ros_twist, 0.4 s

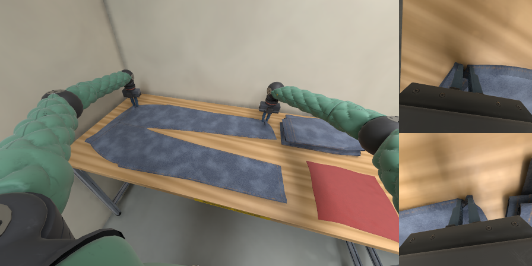R 1020 -96 815, 0 0 -100, 9 -100 0, 13. L 887 807 815, -1 1 -100, 29 -96 -1, 13. Base. Head 20 42. Camera 142 33 1415, 69 25 -68, 34 -94 0

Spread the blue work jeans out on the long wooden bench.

right_twist: {linear: {x: -0.001, y: 0.015, z: 0.000}, angular: {x: -0.01, y: -0.02, z: 0.00}}
right_gripper: {position: 0.008}
left_twist: {linear: {x: 0.004, y: -0.013, z: 0.000}, angular: {x: -0.01, y: 0.00, z: 0.00}}
left_gripper: {position: 0.008}
cmd_vel: {linear: {x: 0.000, y: 0.000}, angular: {z: 0.000}}
head: {pan: 0.00, tilt: 0.00}
